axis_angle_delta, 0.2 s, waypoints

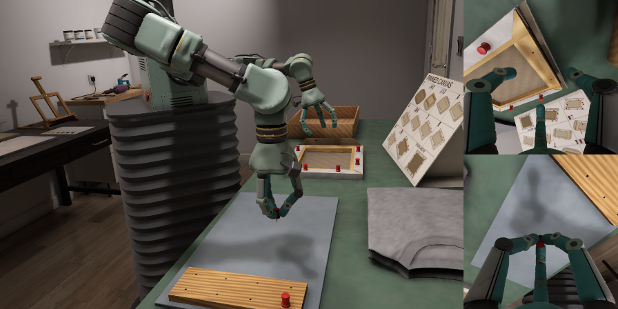R 86 -632 100, 0 0 -100, -87 50 0, 7, tips 0 -12 145, 9 5 145, -10 6 145. L 547 -72 96, 20 -24 -95, 61 79 -8, 89, tips 0 52 147, 45 -26 147, -45 -26 147. Base. Camera -206 -1274 441, 29 91 -29, 94 -33 -8

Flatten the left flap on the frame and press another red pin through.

right position: 5.4 5.7 0.3; rotation: 0.74 -0.64 -0.21 0.3; gripper: 0.0; thumb: 0.0 1.4 -0.8; index: -1.8 -1.1 -1.2; middle: 1.8 -1.1 -1.2
left position: 0.0 -0.1 -1.4; gripper: 8.9; thumb: 0.0 0.0 0.0; index: -0.1 0.1 0.0; middle: 0.0 0.0 0.0
base: 0.0 0.0 0.0
